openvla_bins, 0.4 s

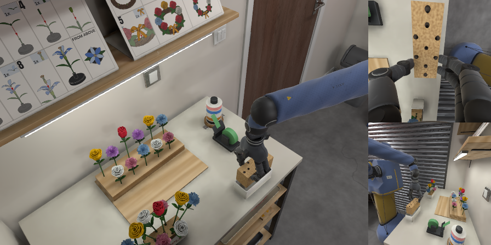R 260 184 1206, 8 69 72, 64 53 -57, 50, tips 0 -46 176, 15 27 178, -15 27 178. Base. Camera 1156, -6 -69 -72

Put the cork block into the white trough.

129 133 135 130 129 127 58 128 128 128 128 128 128 128 128 128 128 128 128
